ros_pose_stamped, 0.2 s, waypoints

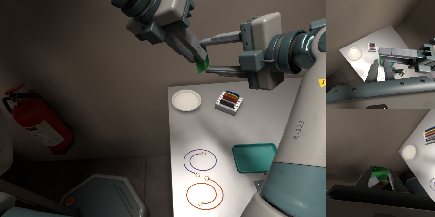R 614 -172 356, -3 88 -47, -5 -47 -88, 59. L 580 -164 369, 57 -20 -79, 30 -85 44, 18. Camera 304 -429 641, 33 54 -78, 79 -61 -9
right_pose: {position: {x: 0.6143, y: -0.1724, z: 0.3558}, orientation: {x: -0.857, y: 0.013, z: 0.023, w: 0.515}}
right_gripper: {position: 0.0589}
left_pose: {position: {x: 0.5796, y: -0.1638, z: 0.3692}, orientation: {x: 0.922, y: 0.216, z: 0.270, w: 0.173}}
left_gripper: {position: 0.0183}

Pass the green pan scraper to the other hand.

right_pose: {position: {x: 0.6144, y: -0.1725, z: 0.3558}, orientation: {x: -0.857, y: 0.013, z: 0.023, w: 0.515}}
right_gripper: {position: 0.0491}
left_pose: {position: {x: 0.5800, y: -0.1639, z: 0.3693}, orientation: {x: 0.922, y: 0.216, z: 0.270, w: 0.173}}
left_gripper: {position: 0.0058}
